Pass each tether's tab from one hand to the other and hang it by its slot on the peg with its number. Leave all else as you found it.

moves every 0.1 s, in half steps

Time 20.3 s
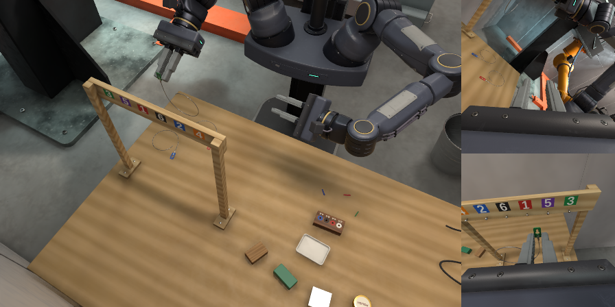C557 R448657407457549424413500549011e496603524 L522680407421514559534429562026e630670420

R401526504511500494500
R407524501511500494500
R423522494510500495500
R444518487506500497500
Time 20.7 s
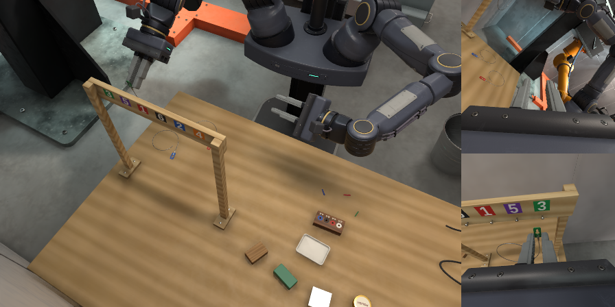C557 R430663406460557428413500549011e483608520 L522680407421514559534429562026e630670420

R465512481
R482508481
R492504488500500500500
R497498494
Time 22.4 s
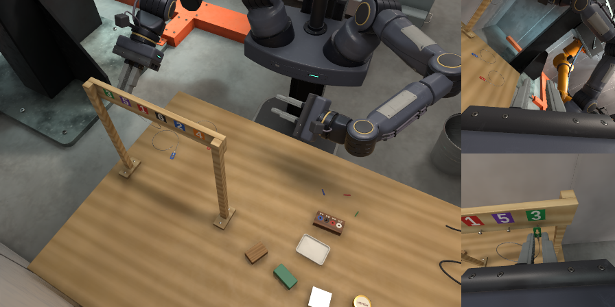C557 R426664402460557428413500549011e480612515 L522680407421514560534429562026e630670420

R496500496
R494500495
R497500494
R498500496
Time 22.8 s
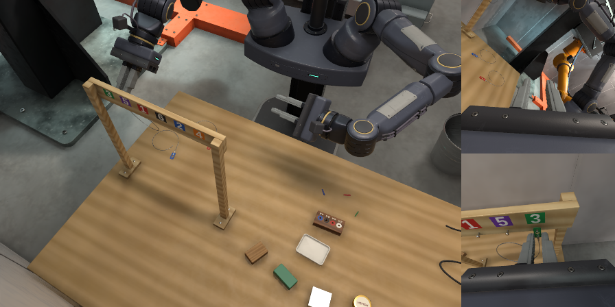C557 R425664401460557428413500549011e479613514 L522680407421514560534429562026e630670420

R498500496
R497498497
R497498497
hold
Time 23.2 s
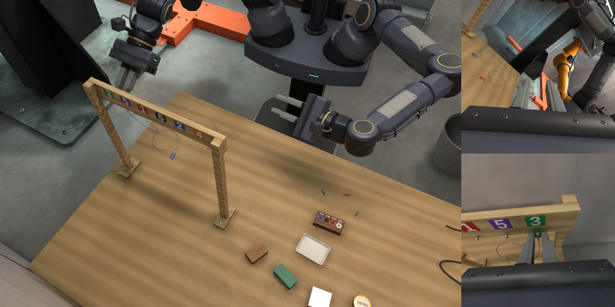C557 R425664400460557428413500549011e478613513 L522680407421514560534429562026e630670420

R501500501
R503502503
R503504503
R500506503
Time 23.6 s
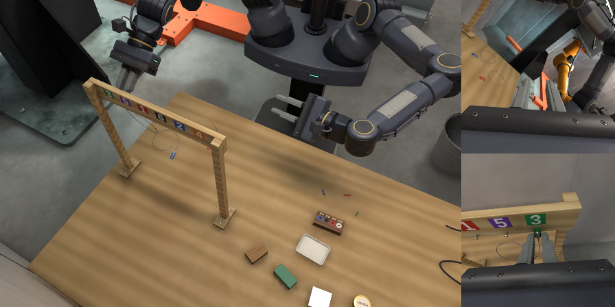C557 R425665400460557428413500549011e478613512 L522680407421514560534429562026e630670420

R500506503
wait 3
R501498501500500500519
hold
hold
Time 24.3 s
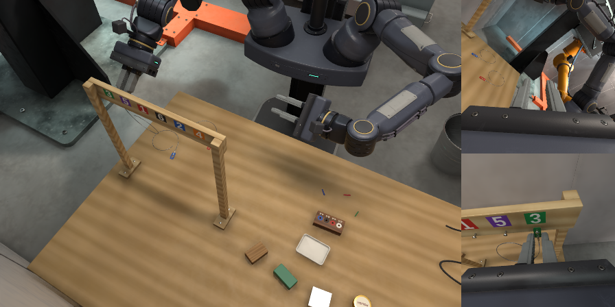C557 R425666400460557428413500549011e478614512 L522680407421514560534429562026e630670420

hold
hold
hold
hold
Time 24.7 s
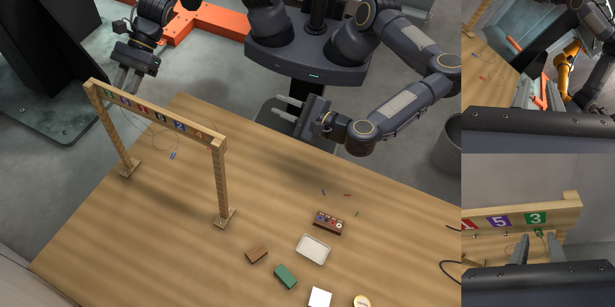C557 R425666399460557428413500549030e478614512 L522680407421514560534429562026e630670420

hold
hold
hold
R506500514501500499500
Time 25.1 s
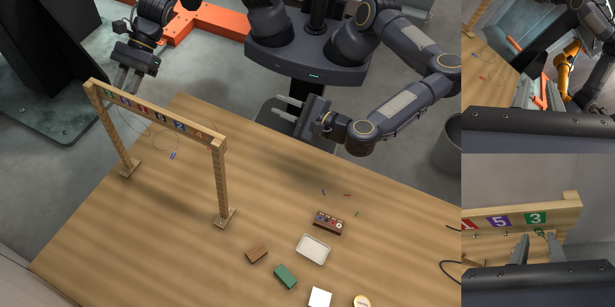C557 R425666400460557428413500549030e478614512 L522680407421514560534429562026e630670420

R514502526504498498500
R526508543508498497500
R532524551515496495500
R528552540524494492500
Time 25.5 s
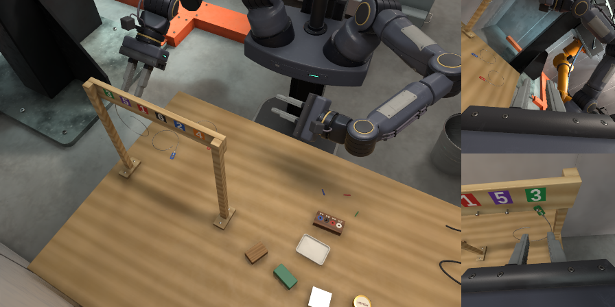C557 R430670408463564433412499547030e480611518 L522680407421514560534429562026e630670420

R522580520531494488500
R519596506532492486500
R517596502532492486497
R513594504532492486500
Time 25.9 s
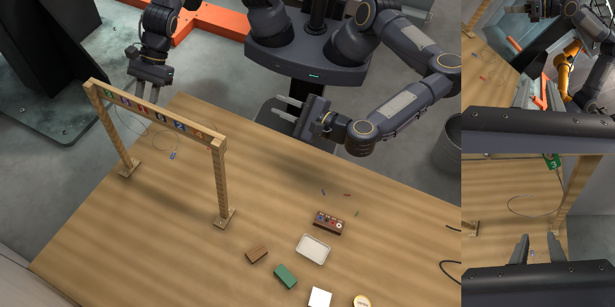C557 R434689409474581447409498542030e476615511 L522680407421514560534429562026e630670420

R514594502532492486500
R514594502532492486500
R516592504533494487500
R516592504532494489500
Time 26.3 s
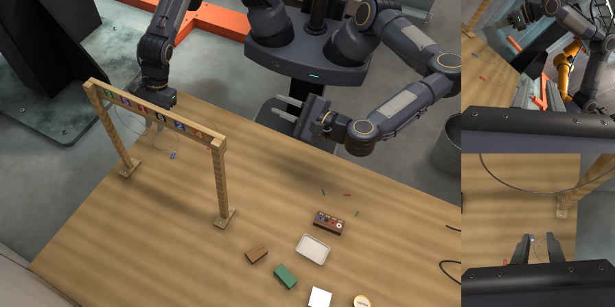C557 R437709409485593467407498537027e471625499 L522680407421514560534429562026e630670420

R514590502531492488500
R517596502531492488500
R516594501529494489500
R520592499525494491500
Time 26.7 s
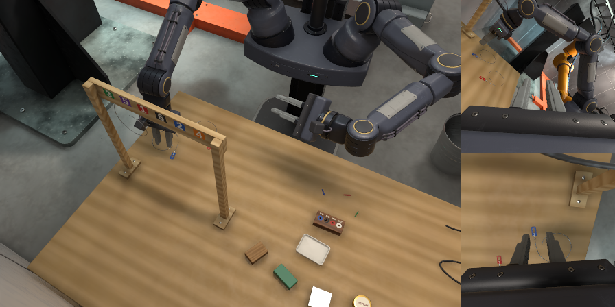C557 R440730409495599488405499531027e469640486 L522680407421514559534429562026e630670420

R517580497518496492500
R515558498510498495500
R508534500506498497500
R503512500
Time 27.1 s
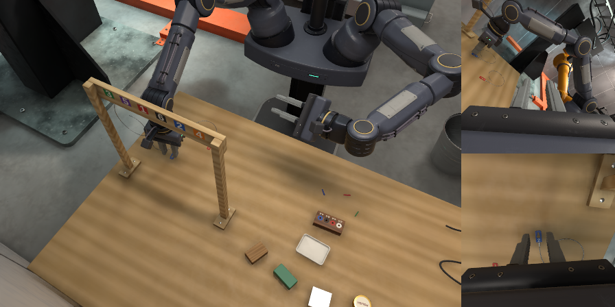C557 R442741408499600495404500529027e469650479 L522680407421514560534429562026e631670420

hold
hold
hold
R501506501499500501496
R501516501499500501495
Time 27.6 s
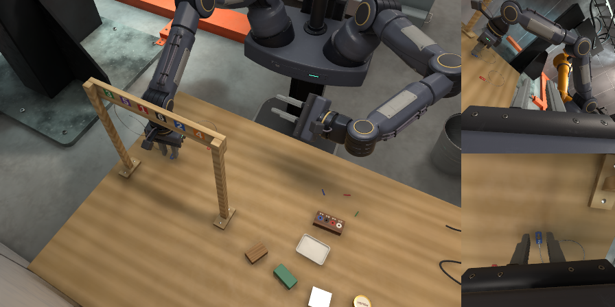C557 R442742408498600495404500529027e469651479 L522680407421514560534429562026e630670420

R500520500
R499520501
R499516501
R500514503
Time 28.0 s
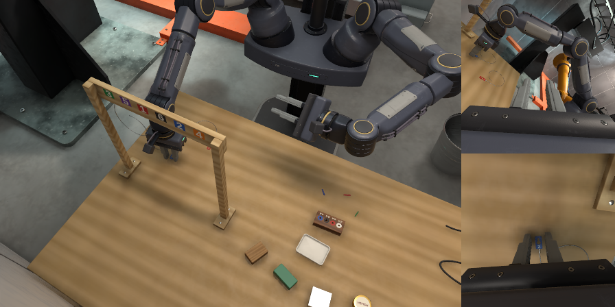C557 R442746408498600495404500529022e468654478 L522680407421514560534429562026e630670420

hold
hold
hold
R501502501500500500478
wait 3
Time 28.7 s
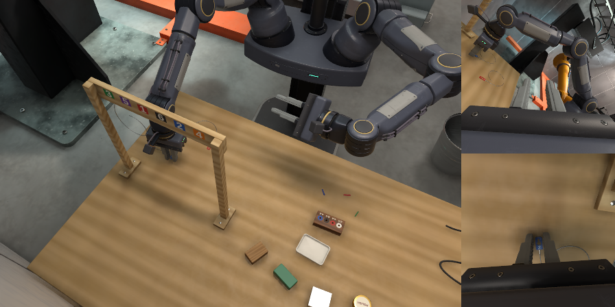C557 R442746408498600495404500529011e468654478 L522680407421514560534429562026e630670420

R500502503
hold
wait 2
R507492504499500499500
R514476505496498496500 L499498504
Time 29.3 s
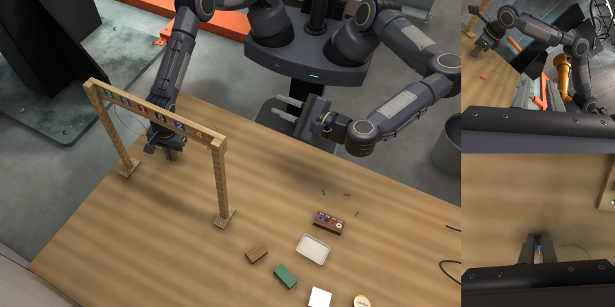C557 R443745408499600494404501529011e468653478 L522680407421514560534429562026e630670420

R530450503491494489500 L497498506
R541432506487490482500 L497498506
R550430505481488477500 L497500506
R554436506478488474500 L495500506
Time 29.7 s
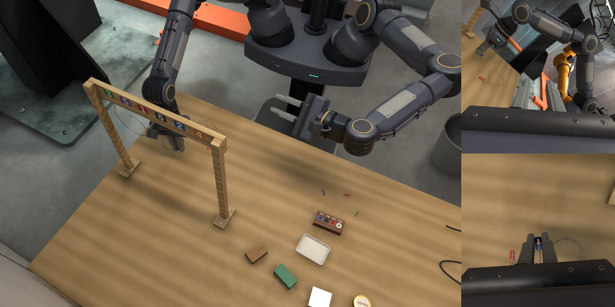C557 R452733408513598483404516521011e466644486 L521680408421514560534429562026e630670420

R555442505478486471500 L492500506
R553448505479486472500 L490500507
R553450505476486473500 L490500510
R554448506476484473500e466496545 L489500512
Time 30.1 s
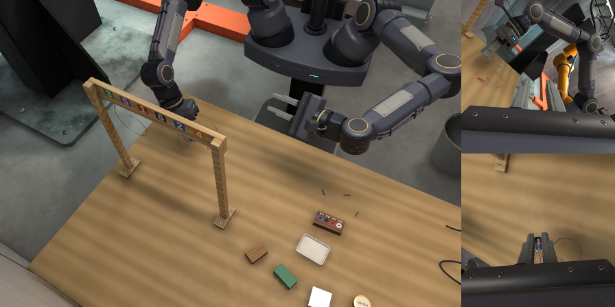C557 R463722409533589470407537507011e461638496 L519680409421514560534429562026e629670420

R551448507478484471500 L488500510
R554448506478486471500 L488502510
R553448508476486473500 L486502512
R553446508478486474500 L486500512
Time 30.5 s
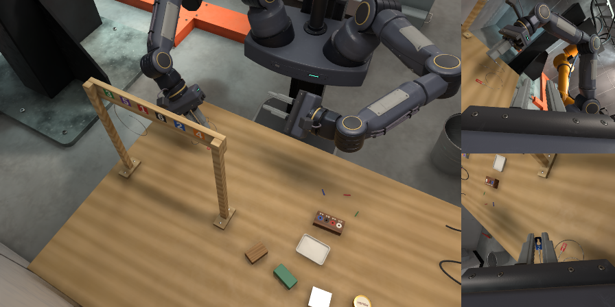C557 R474711410553575460416554490011e455638505 L516681411421514560534429562026e628670420

R550446508479486472500 L486500512
R553446508478484471500 L488500510
R551448509476484473500 L488500510
R551446509476486473500 L488500510
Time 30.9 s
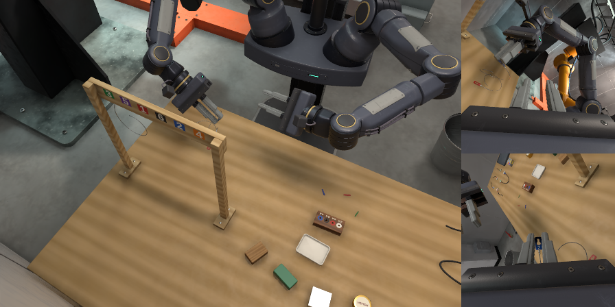C557 R485700411570556456430565471011e450641511 L513681413421514560534429562026e627670419

R551446509479486472500 L489500509
R551446509479486472500 L493500507
R550446511476486473500 L495500506
R550446511476486473500 L495500506
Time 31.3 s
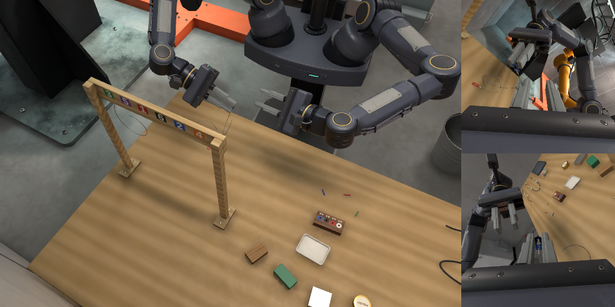C557 R495689413584534457447571454011e446646514 L511682414421514560534429562026e625670419

R549446512479486472500
R544448511481486474500 L499498504
R534460510484488479500 L499498504
R526472508488492486500
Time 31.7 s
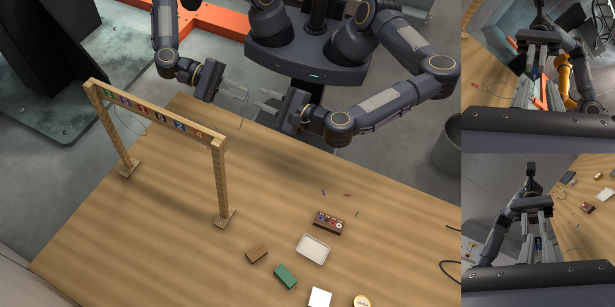C557 R504679414591514461464571440011e443652513 L510682415421514560534429562026e625670419

R513484504
hold
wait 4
R501500501
hold
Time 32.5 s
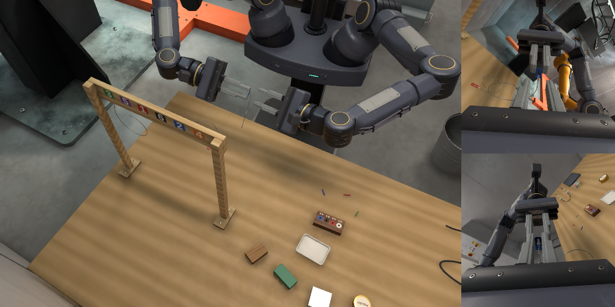C557 R504678414592512462465571439011e443653513 L510682415421514560534429562026e625670419

hold
hold
L496500507500502500496
L490502510501502501495
L485502513501502501500
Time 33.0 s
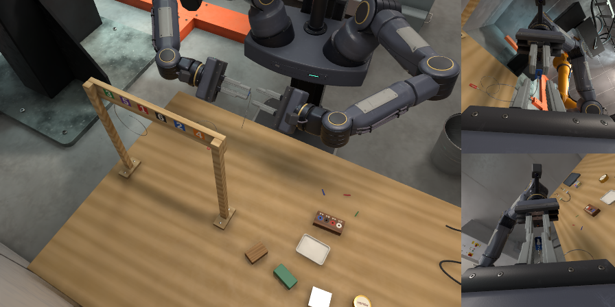C557 R504679414592512462465571439011e443653513 L509682416421513560535429561026e624671419

L484502515501502501500e487514496
R503498503 L486502515
L490500510
L495498506
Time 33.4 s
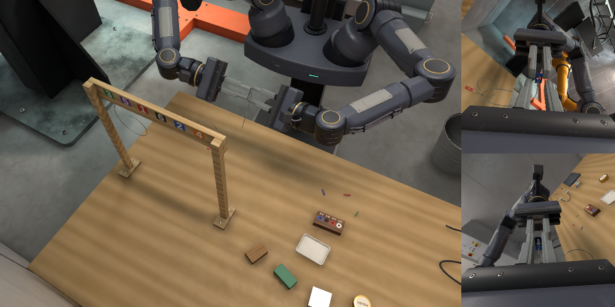C557 R505678414592512462465571439011e443653513 L506682418422512561536429560021e622672418

L499500504
hold
hold
L501498501500500500480
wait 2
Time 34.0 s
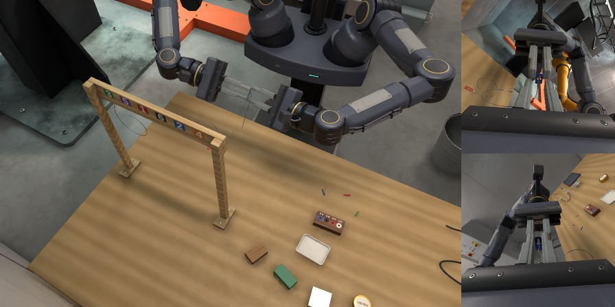C557 R505678414592512462465571439011e443653513 L506683418422512561536429560020e622672418

hold
hold
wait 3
R501498501499500499511
hold
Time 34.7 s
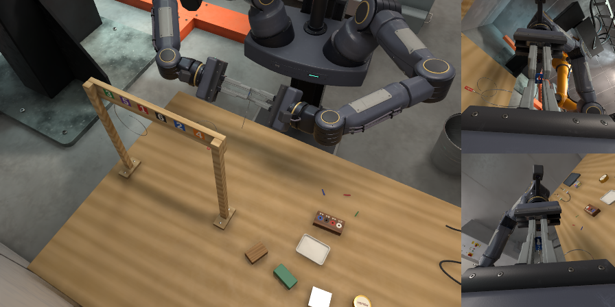C557 R505679414592512462465571439011e442654513 L506683418422512561536429560011e622672418

hold
hold
hold
hold
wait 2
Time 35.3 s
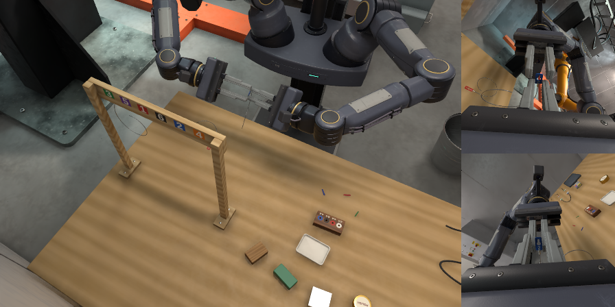C557 R505678414592511462465571439022e442654513 L506683418422512561536429560011e622672418

R489498506 L497496497497496497500
R474496514 L488494492494490495500
R450494530 L480490484490480490500
R432494546 L472488480485474486500
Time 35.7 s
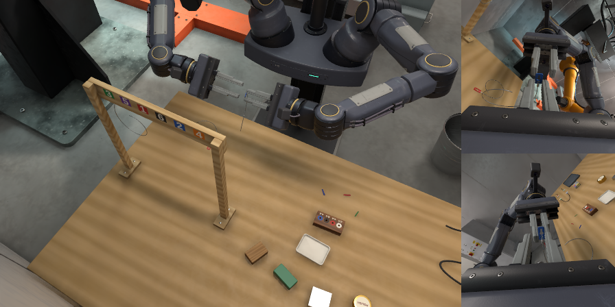C557 R497678418592512461465571439022e441653516 L503682416417519552526430567011e622668419

R420498562501498501500 L469484474484470485500
R421502574500498503503 L471484473484468485500
R421506579 L471484470484468485500
R424506579500498500500 L471484473482468484500
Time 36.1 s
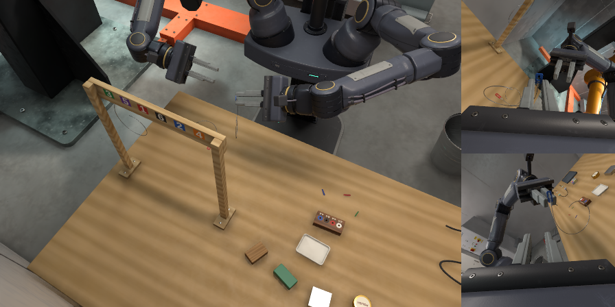C557 R480679434592513462465571439022e439651529 L496679410411534530503437578011e621655422

R428506575 L469484471482468484500
R436504569501496501500 L472484471482468484500
R455504551e495506528 L473484470484468485500
R473502532 L475482471484468485500
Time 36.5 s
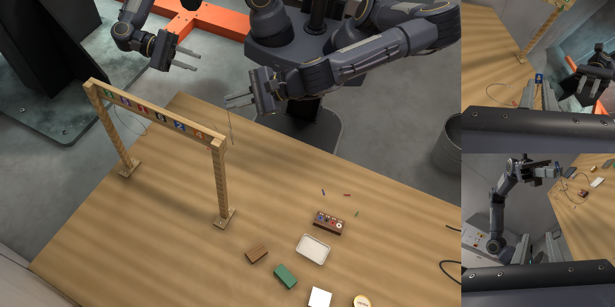C557 R468680446592513463465571439025e439651539 L489676404411546505477449583011e615639429

R488500516 L475482471482468484500
L476482470482468484500
L476482470484468485500
L478480471484468485500
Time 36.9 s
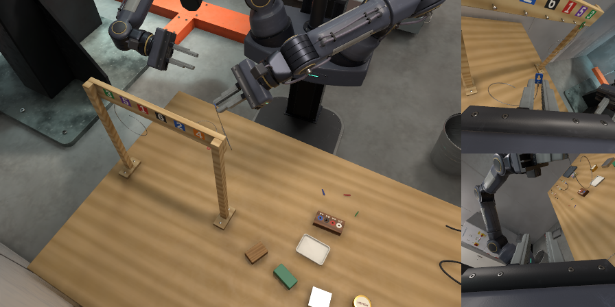C557 R467680447592513464466571439025e438651540 L483672397419555479454462580011e602625440

L478480471482468484500
L479480472482468484500
L478482471482468484500
L479482470482468484500
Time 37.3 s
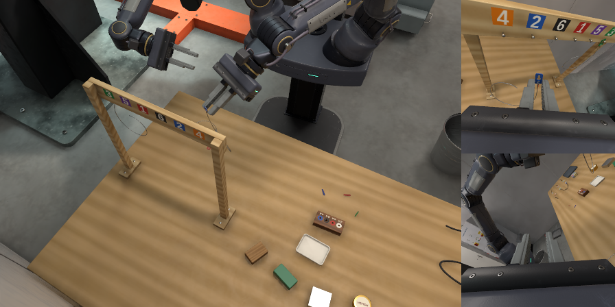C557 R467680447592513464466571439025e438651540 L478668391433559455433478571011e586616455

L478482468482468484500
L479482467482468484500
L479486464485470484500
L479490461485472486500
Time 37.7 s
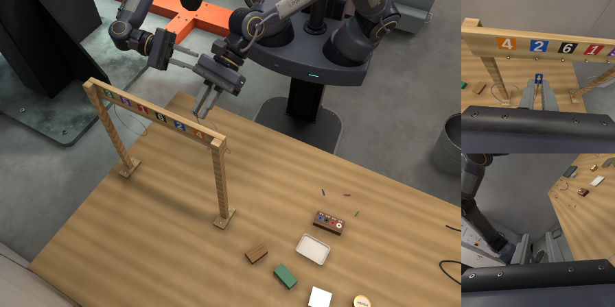C557 R467680447592513464466571439025e438651540 L473665383451559436418494557011e568619465

L484494464488478489500
L488498472493486493500
L495498482
L500500492
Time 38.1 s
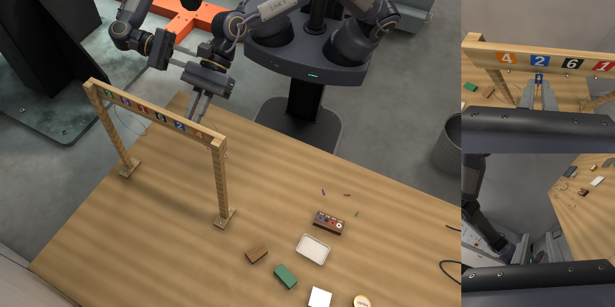C557 R467680447592513464466571439025e438651540 L470664378460558429413500549011e558626466

hold
L503500500
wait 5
L504498501
R504498501
hold
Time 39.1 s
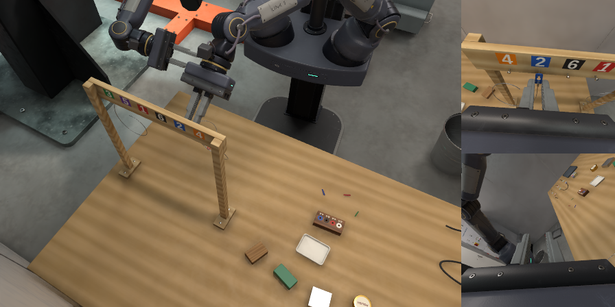C557 R467680447592513464466571439025e438651540 L470664378460558429413500550011e558627465

hold
hold
L503498497
L500498494
L498500493
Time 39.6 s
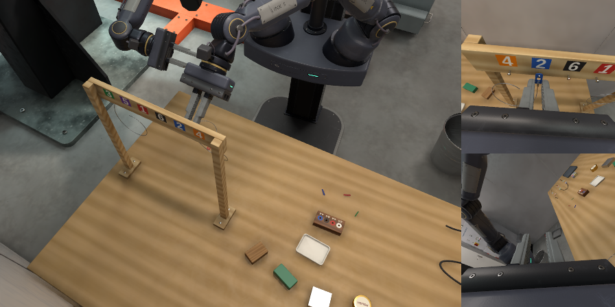C557 R467680447592513464466571439025e438651540 L469664377460558429413500550011e558627464

L498500496
L501498496
L501498496
L501498496
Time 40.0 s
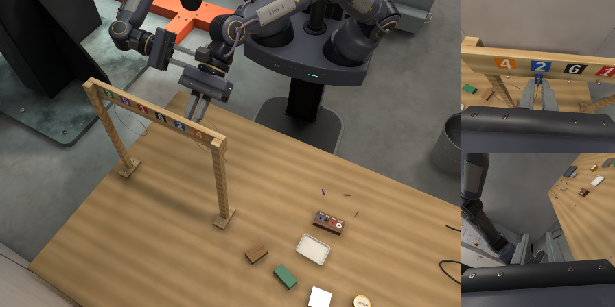C557 R467680447592513464466571439025e438651540 L469664375460558429413500550011e557629463

L501498496
L501500499
hold
L503502503
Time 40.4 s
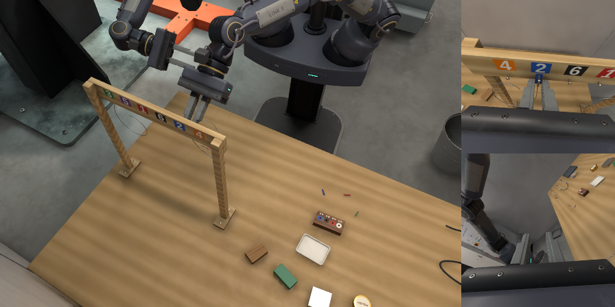C557 R467680447592513464466571439025e438651540 L468665375460558429413500550011e556630463

L503504503
L503506503
L504506501
hold
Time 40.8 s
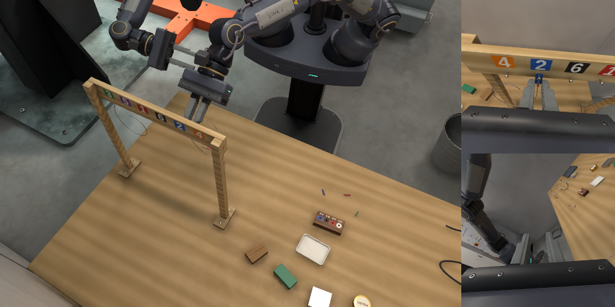C557 R467680447592513464466571439025e438651540 L468666375460558429413500550011e556630463

hold
hold
L504498501500500500519
hold
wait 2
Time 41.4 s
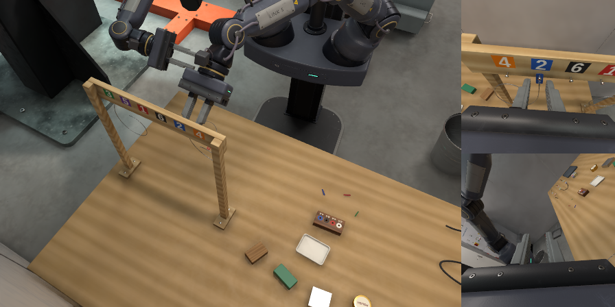C557 R467680447592513464466571439025e438651540 L469666375460558429413500550031e556630463

hold
hold
hold
hold
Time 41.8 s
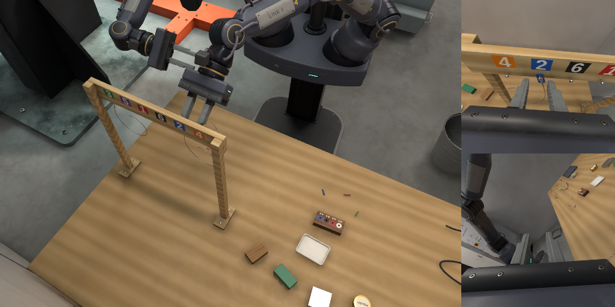C557 R467680447592513464466571439025e438651540 L469666375460558429413500550030e556630463

hold
hold
hold
R505500513 L509498514
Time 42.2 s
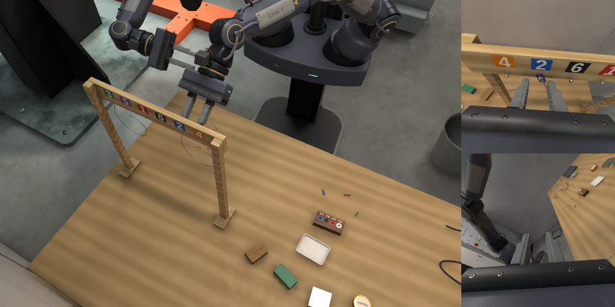C557 R467680447592513464466571439025e438651540 L469666375460558429413500550030e556630463

R507504522 L517502529504500498500
R507504528 L526514551510498495500
R505504527 L531536567517498491500
L522568564525498488500
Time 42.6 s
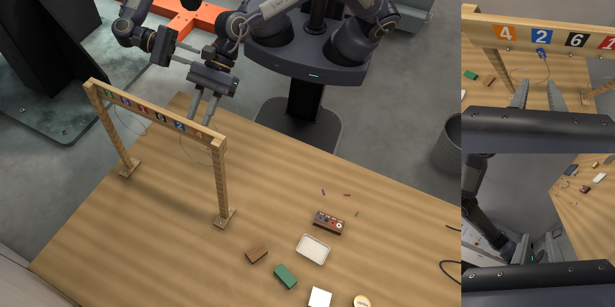C557 R468681453592513464466571439025e439650544 L474672386463566434413500549030e560623468

R503500506 L511596556531496485497
R503500500 L502614545535496483500
L500612544535496483500
L503610544535496483500
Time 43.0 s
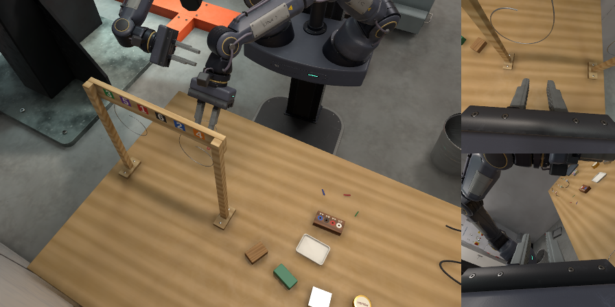C557 R468681453592513464466571439025e439650545 L474695396474583451411499546027e556629465

L503606544533496485500
L500608544533496485500
L502610545533498485500
L499608548531498485500
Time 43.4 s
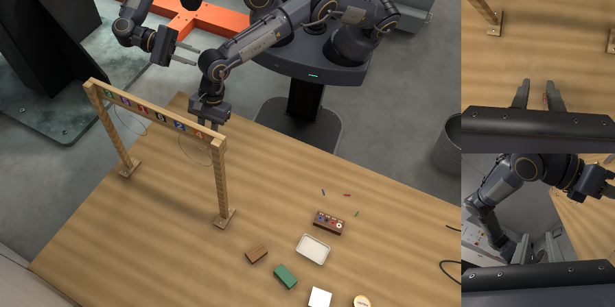C557 R468681453592513464466571439025e439650545 L474718405486595472410499544027e549641459

L500604550529496486500
L498594552522498491500
L499584548515498492500
L497560541511500494500
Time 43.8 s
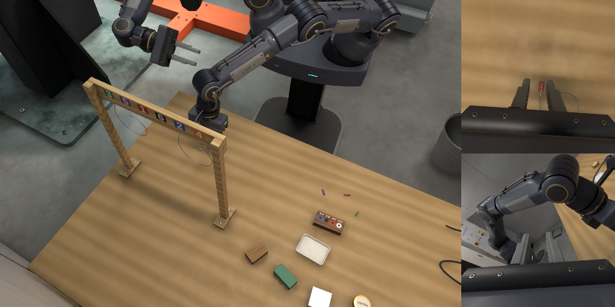C557 R468681453592513464466571439025e439650545 L473738415494599486409500542027e543653457

L498532526
L502514513503500500500
hold
hold
hold
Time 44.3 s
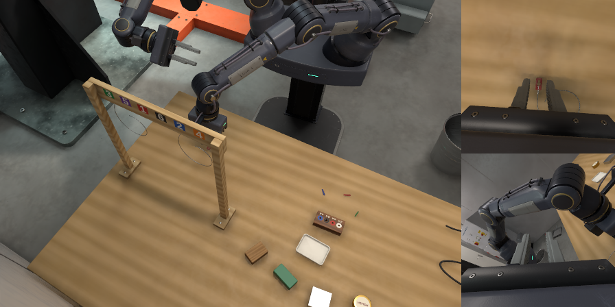C557 R468681453592513464466571439025e439650545 L473741417495599488409500542027e542656458

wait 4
L500506500500500500496
L499514499500500500495
L499520499
L500520500499500501500
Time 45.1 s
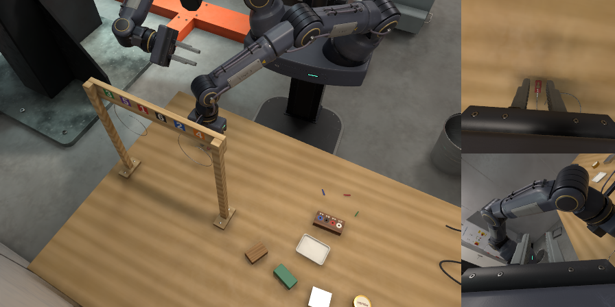C557 R468681453592513464466571439025e439650545 L472743417495599489409500542027e541659457

L501518501
L501514501
L501506501
L501502501
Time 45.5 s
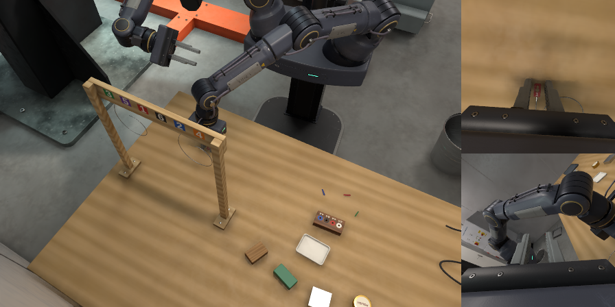C557 R468681453592513464466571439025e439650545 L472746417495599488409500542022e541660457

hold
hold
L501502501500500500478
hold
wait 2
